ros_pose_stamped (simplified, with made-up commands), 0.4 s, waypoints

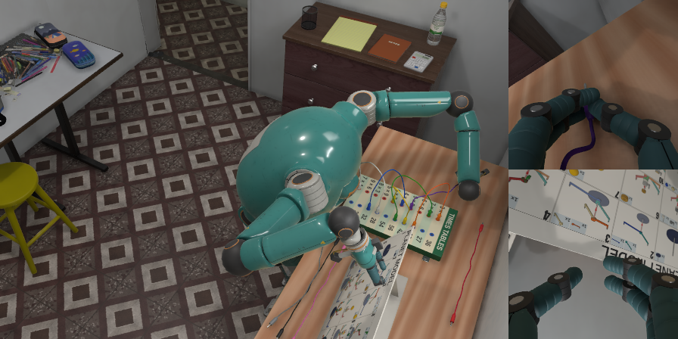R 370 -400 1079, 46 21 -86, -49 87 -5, 21, tips 0 -20 145, 12 18 146, -12 19 147. L 515 375 785, -3 84 -54, 83 -28 -48, 0, tips 0 3 142, 12 -2 144, -12 -14 147. Base. Camera 424 -1175 2193, -33 61 -72, 88 48 0
right_pose: {position: {x: 0.3699, y: -0.4000, z: 1.0792}, orientation: {x: -0.251, y: 0.932, z: 0.044, w: 0.257}}
right_gripper: {position: 0.0212}
right_thumb: {thumb_x: 0.0000, thumb_y: -0.0198, thumb_z: 0.1454}
right_index: {index_x: 0.0115, index_y: 0.0181, index_z: 0.1462}
right_middle: {middle_x: -0.0115, middle_y: 0.0188, middle_z: 0.1467}
left_pose: {position: {x: 0.5145, y: 0.3750, z: 0.7853}, orientation: {x: -0.771, y: -0.419, z: -0.214, w: 0.429}}
left_gripper: {position: 0.0000}
left_thumb: {thumb_x: 0.0000, thumb_y: 0.0035, thumb_z: 0.1424}
left_index: {index_x: 0.0115, index_y: -0.0018, index_z: 0.1440}
left_middle: {middle_x: -0.0115, middle_y: -0.0138, middle_z: 0.1470}
base: {forward: 0.0000, left: 0.0000, turn_left: 0.000}

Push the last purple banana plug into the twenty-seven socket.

right_pose: {position: {x: 0.3694, y: -0.4002, z: 1.0795}, orientation: {x: -0.251, y: 0.932, z: 0.044, w: 0.257}}
right_gripper: {position: 0.0209}
right_thumb: {thumb_x: 0.0000, thumb_y: -0.0191, thumb_z: 0.1452}
right_index: {index_x: 0.0115, index_y: 0.0181, index_z: 0.1460}
right_middle: {middle_x: -0.0115, middle_y: 0.0187, middle_z: 0.1467}
left_pose: {position: {x: 0.5132, y: 0.3345, z: 0.8794}, orientation: {x: -0.856, y: -0.310, z: -0.083, w: 0.405}}
left_thumb: {thumb_x: 0.0000, thumb_y: -0.0041, thumb_z: 0.1393}
left_index: {index_x: 0.0115, index_y: 0.0024, index_z: 0.1423}
left_middle: {middle_x: -0.0115, middle_y: -0.0004, middle_z: 0.1425}
base: {forward: 0.0000, left: 0.0001, turn_left: 0.000}
